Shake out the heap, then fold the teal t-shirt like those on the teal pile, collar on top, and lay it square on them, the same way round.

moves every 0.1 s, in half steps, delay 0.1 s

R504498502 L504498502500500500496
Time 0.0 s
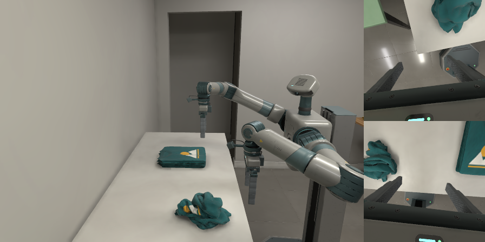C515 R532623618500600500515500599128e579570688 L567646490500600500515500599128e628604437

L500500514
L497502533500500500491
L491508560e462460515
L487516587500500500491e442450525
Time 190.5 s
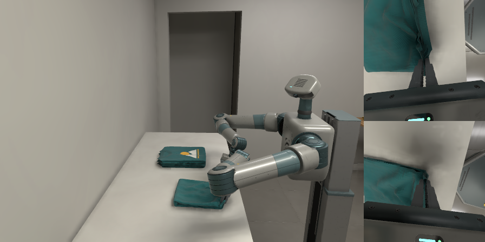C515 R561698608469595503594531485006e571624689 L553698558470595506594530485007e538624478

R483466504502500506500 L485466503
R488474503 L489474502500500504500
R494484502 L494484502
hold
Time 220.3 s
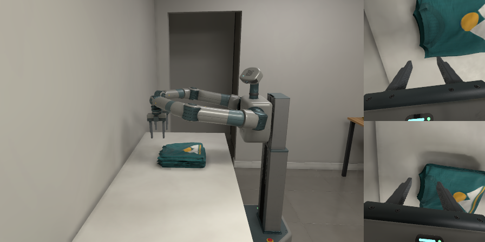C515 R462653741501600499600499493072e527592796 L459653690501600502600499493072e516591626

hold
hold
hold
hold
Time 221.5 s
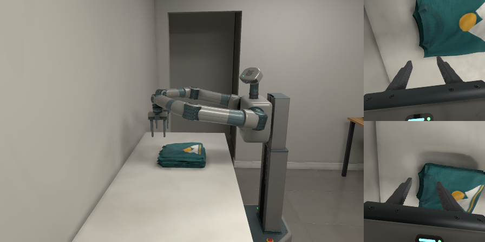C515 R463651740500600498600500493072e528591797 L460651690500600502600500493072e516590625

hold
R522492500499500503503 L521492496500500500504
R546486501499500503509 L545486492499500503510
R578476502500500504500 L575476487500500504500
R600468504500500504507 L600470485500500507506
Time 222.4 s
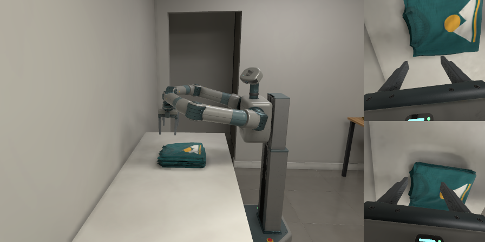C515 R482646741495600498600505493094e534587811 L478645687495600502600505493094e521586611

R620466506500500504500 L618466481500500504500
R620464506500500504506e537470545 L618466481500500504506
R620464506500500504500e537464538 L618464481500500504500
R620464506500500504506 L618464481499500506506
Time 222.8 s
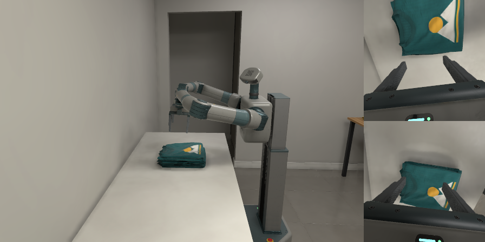C515 R503640742491600499599509494106e542581822 L499640683491600503599509493107e528580599

R619464504500500504500 L618464481499500506500
R619464504500500504507 L620466482500500504506e530462473
R619464504500500504500 L618466481500500504500
R621466503500500504506 L618466481500500504506
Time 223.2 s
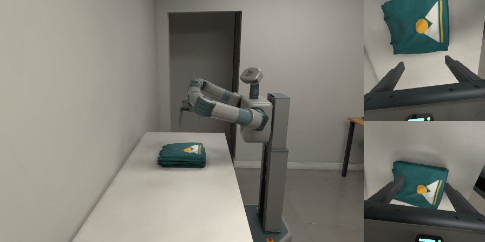C515 R522634742487599499599513494119e548575826 L518634680487599503599513493119e533574594

R621464503500500504500 L618464481500500504500
R616466503500500504503e534450509 L615466483500500504503
R600470504e530456507 L598470486499500503500
R577478505499502503500 L576478489499500503500
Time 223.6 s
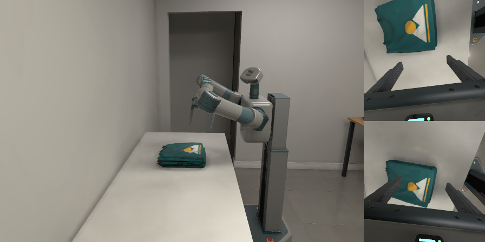C515 R539629743484599499598516494128e552569828 L534629677484599503598516494128e537568591

R547486503 L548486493
hold
R509496499
hold
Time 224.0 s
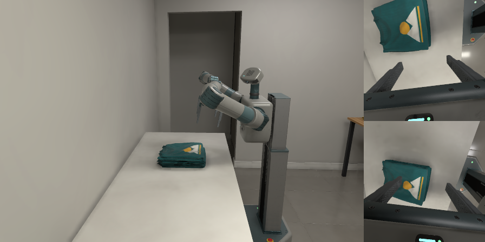C515 R548627744482598499598518493128e556564828 L544627676482598503598518493128e540564591

hold
hold
hold
hold
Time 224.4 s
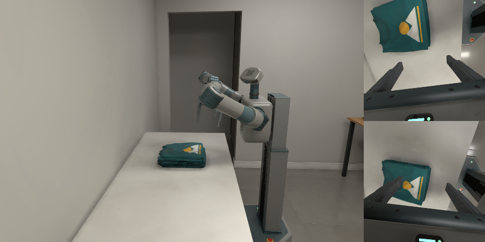C515 R548627743482598499598517493128e556564828 L544627676483598503598518493128e540564591

hold
hold
hold
hold
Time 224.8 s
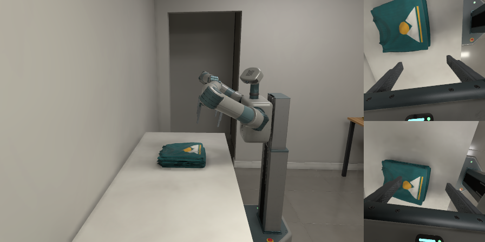C515 R548627743483598499598517493128e555564828 L544627676483598503598518493128e540564591

hold
hold
hold
hold
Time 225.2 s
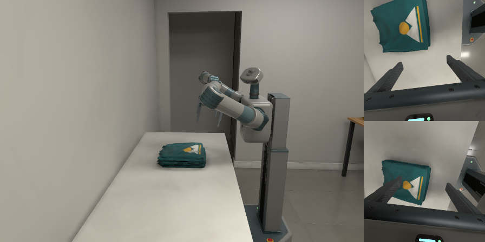C515 R549627743483598499598517493128e555564828 L544627676483598503598518493128e540564591

done
